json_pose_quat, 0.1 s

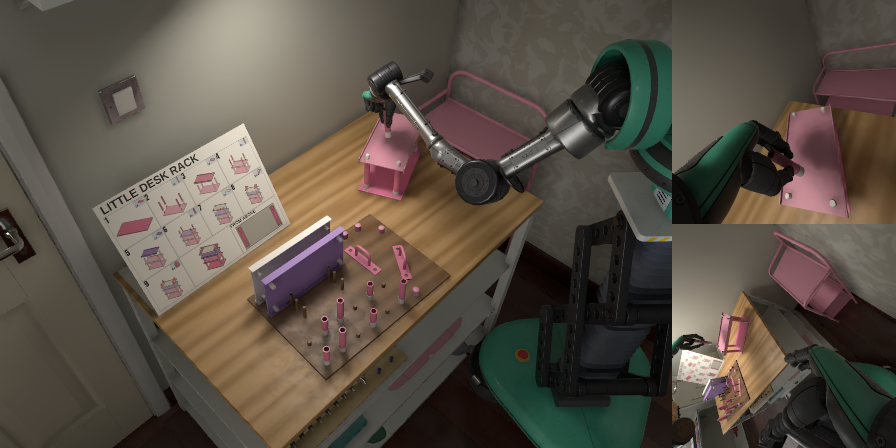R 306 -51 255, -49 86 -13, 64 26 -72, 96, tips 15 -12 123, 21 106 124, 4 106 125, -13 107 122, -28 104 102. L 367 596 225, -3 -12 -99, -99 -14 5, 7, tips 16 -38 123, 24 -60 125, 6 -60 125, -10 -42 56, -22 -42 51. Base. Camera -848 728 1152, 68 0 -74, 0 -100 -1
{"right": {"position": [0.306, -0.051, 0.255], "rotation": [0.655, -0.604, -0.447, -0.078], "gripper": 0.096, "thumb": [0.015, -0.012, 0.123], "index": [0.021, 0.106, 0.124], "middle": [0.004, 0.106, 0.125], "ring": [-0.013, 0.107, 0.122], "little": [-0.028, 0.104, 0.102]}, "left": {"position": [0.367, 0.596, 0.225], "rotation": [0.054, 0.753, -0.655, 0.026], "gripper": 0.007, "thumb": [0.016, -0.038, 0.123], "index": [0.024, -0.060, 0.125], "middle": [0.006, -0.060, 0.125], "ring": [-0.010, -0.042, 0.056], "little": [-0.022, -0.042, 0.051]}, "base": [0.000, 0.000, 0.000]}

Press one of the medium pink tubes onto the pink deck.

{"left": {"position": [0.424, 0.590, 0.238], "rotation": [0.040, 0.773, -0.632, 0.029], "gripper": 0.000, "thumb": [0.016, -0.047, 0.120], "index": [0.023, -0.056, 0.124], "middle": [0.005, -0.055, 0.123], "ring": [-0.011, -0.042, 0.056], "little": [-0.021, -0.041, 0.052]}}
